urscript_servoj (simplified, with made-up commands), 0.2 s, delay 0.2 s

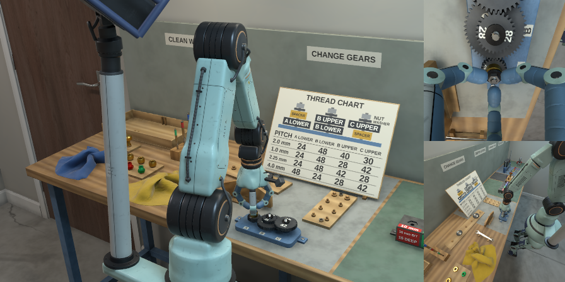R joints -14 12 134 -4 27 -135, 316 80 55, 0 0 -100, -89 46 0, 19, tips 0 -18 132, 15 9 132, -15 8 133. Torso joints 287. Base. Camera -774 -639 863, 72 56 -40, 59 -80 -7
servoj([-0.2408, 0.2045, 2.3409, -0.0712, 0.4773, -2.3580])
rq_move(221)
set_thumb([0.000, -0.018, 0.132])
set_index([0.015, 0.009, 0.132])
set_middle([-0.015, 0.008, 0.133])
set_torso([0.287])
set_base([0.000, 0.000, 0.0000])

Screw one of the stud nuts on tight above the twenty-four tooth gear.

servoj([-0.2412, 0.2052, 2.3402, -0.0718, 0.4769, -2.3521])
rq_move(241)
set_thumb([0.000, -0.012, 0.132])
set_index([0.011, 0.006, 0.132])
set_middle([-0.010, 0.005, 0.133])
